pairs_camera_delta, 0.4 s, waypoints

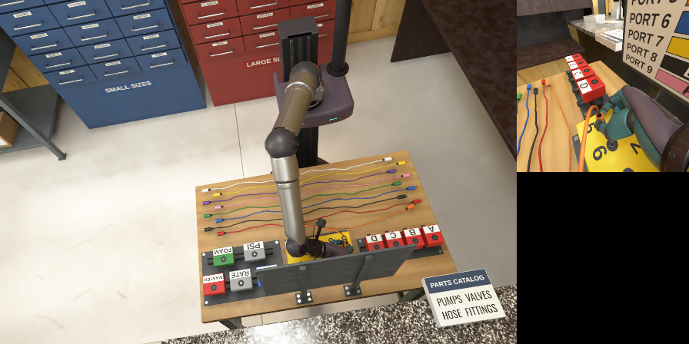R 323 268 1345, 47 -10 88, 79 48 -37, 2, tips 15 36 123, 16 60 125, 6 45 63, -10 43 56, -22 41 51. Base. Camera 1408, -12 -50 -86

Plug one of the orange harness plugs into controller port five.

position x=+1 y=+5 z=+13 rotation rx=+0.0 ry=+0.1 rz=+0.0 grip=-2 thumb thumb_x=+2 thumb_y=+27 thumb_z=-13 index index_x=+4 index_y=-28 index_z=-13 middle middle_x=+0 middle_y=+0 middle_z=+0 ring ring_x=+0 ring_y=+0 ring_z=+0 little little_x=+0 little_y=+0 little_z=+0 | base forward=+0 left=+0 turn_left=+0.0
